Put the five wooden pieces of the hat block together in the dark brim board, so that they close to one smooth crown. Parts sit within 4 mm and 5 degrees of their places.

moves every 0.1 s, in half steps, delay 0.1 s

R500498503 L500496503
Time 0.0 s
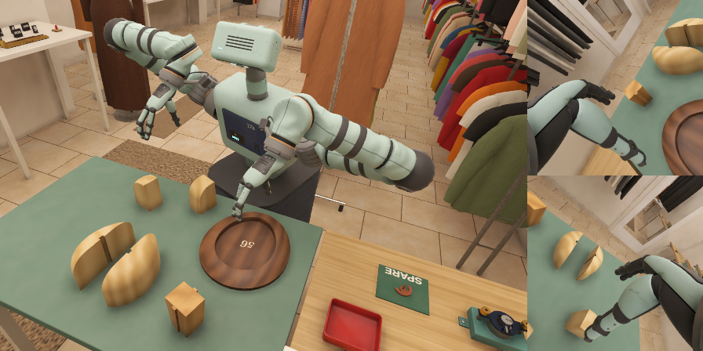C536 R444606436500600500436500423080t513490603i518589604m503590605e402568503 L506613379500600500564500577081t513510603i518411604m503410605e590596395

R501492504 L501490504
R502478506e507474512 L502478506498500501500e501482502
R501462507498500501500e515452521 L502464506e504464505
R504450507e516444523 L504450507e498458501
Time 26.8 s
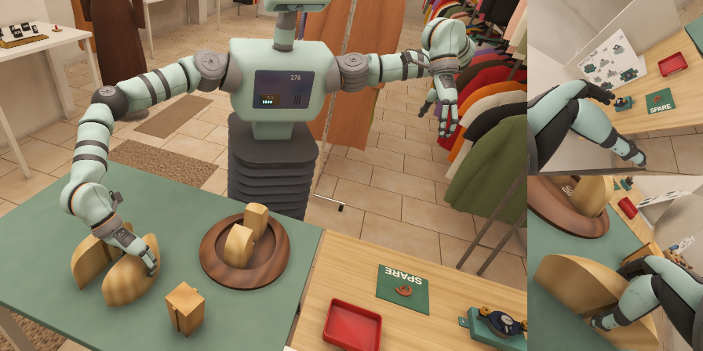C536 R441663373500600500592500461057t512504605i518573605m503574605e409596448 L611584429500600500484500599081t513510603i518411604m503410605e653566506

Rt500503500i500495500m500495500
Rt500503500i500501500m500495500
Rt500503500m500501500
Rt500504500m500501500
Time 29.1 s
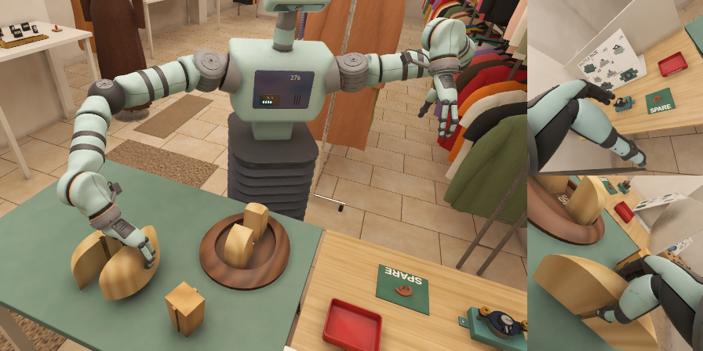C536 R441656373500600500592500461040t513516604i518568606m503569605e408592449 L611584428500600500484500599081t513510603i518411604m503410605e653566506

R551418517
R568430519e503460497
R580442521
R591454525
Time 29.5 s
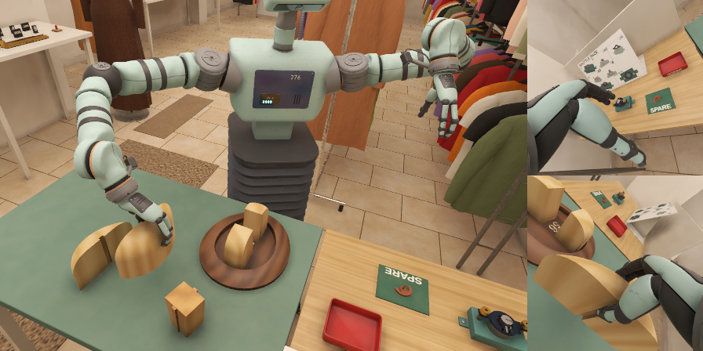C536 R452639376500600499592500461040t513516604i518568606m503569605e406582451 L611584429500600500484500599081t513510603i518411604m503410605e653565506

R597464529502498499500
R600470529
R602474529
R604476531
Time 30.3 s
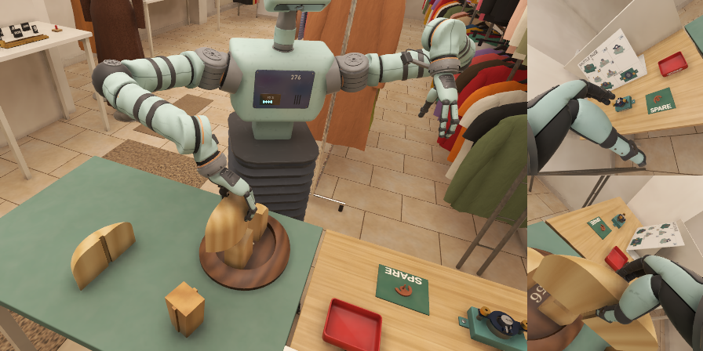C536 R499627388500600499593500462040t513516604i518568606m503569605e417577440 L611584429500600500484500599081t513510603i518411604m503410605e653565506

R589506532
R572530531
R553548529500498500500
R529562525e520556486
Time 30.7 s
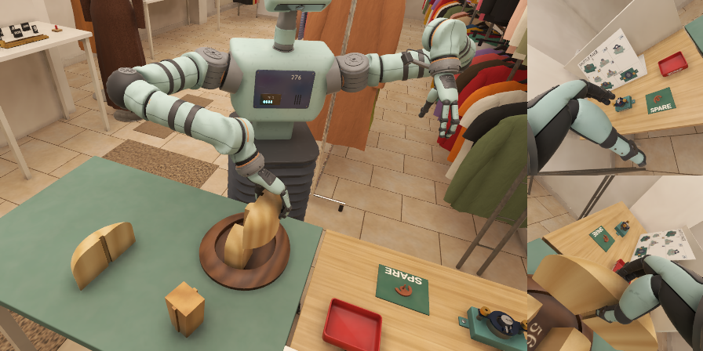C536 R518632394500600499593500463040t513516604i518568606m503569605e428578433 L611584429500600500484500599081t513510603i518411604m503410605e653565506

R508568519e503586497
R494562515e494576505
R486554512e494554508
R488536507e494532508
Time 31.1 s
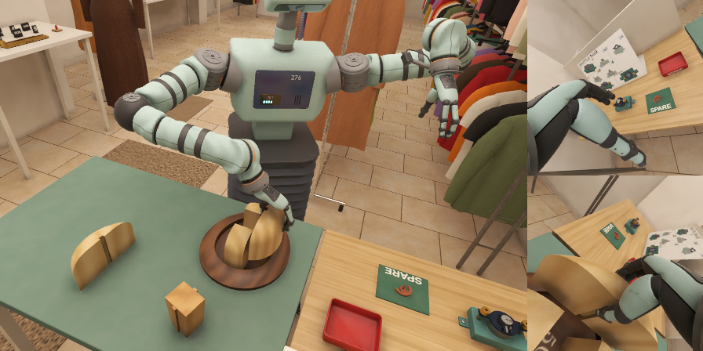C536 R519647398500600500593500463040t513516604i518568606m503569605e430593432 L611585429500600500484500599081t513510603i518411604m503410605e653566506

R492518506e498516504
R497506505e500506500
Re502502499
hold
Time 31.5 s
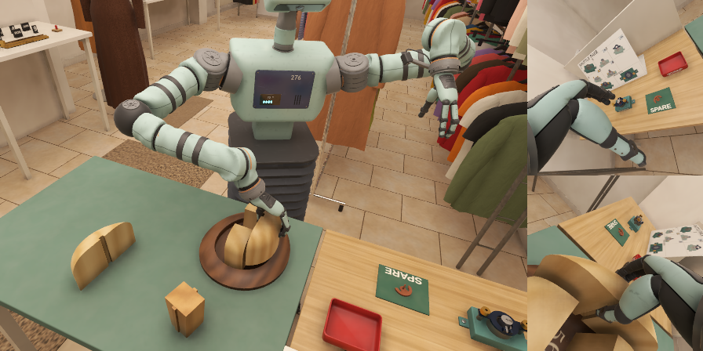C536 R518652399500600500593500463040t513516604i518568606m503569605e429597433 L611584429500600500484500599081t513510603i518411604m503410605e653566506

hold
hold
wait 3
R497494503
hold
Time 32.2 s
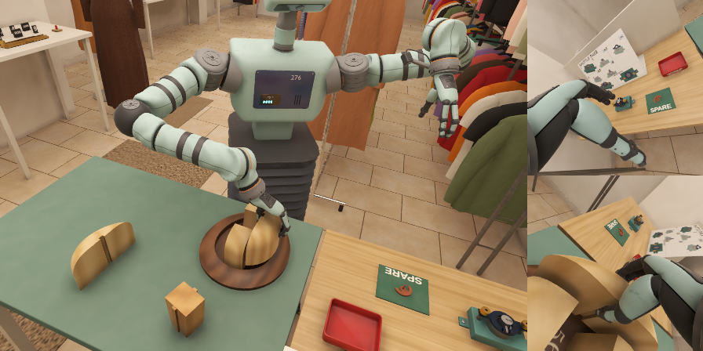C536 R518652399500600500593500463040t513516604i518568606m503569605e429597433 L611584429500600500484500599081t513510603i518411604m503410605e653566506

hold
hold
R495498504
R490500506497500500500t503524493
R488502507
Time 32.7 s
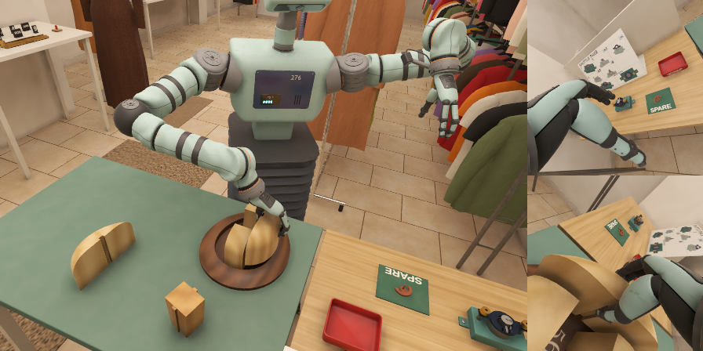C536 R518652399500600500593500463040t513516604i518568606m503569605e428597433 L611584429500600500484500599081t513510603i518411604m503410605e653566506

R491506508497500500500e495518507
R494510505e498524507
R497512503e501522504
R500514503e503522503
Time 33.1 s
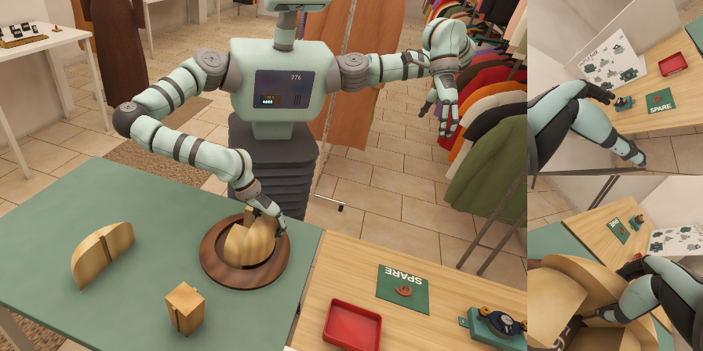C536 R516654400500600498593499463040t514516604i518568606m504569605e426601435 L611584429500600500484500599081t513510603i518411604m503410605e653565506

R500514503e503522503
R500512500498500501500e505522503
R501512502e507524502
R501510504e505520503
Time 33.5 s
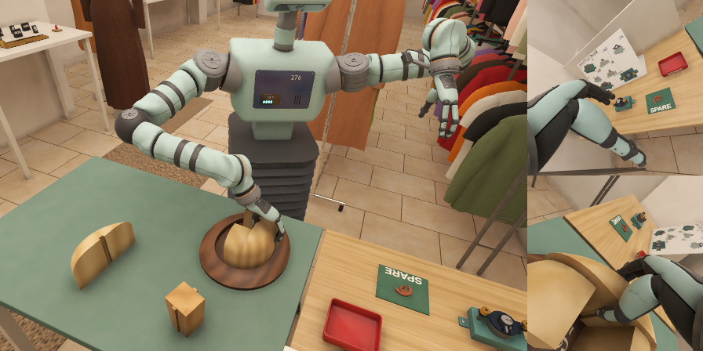C536 R516658399500600497593499463040t513516604i518568606m504569606e427605436 L611584429500600500484500599081t513510603i518411604m503410605e653565506

R501506504e503518503
hold
hold
hold
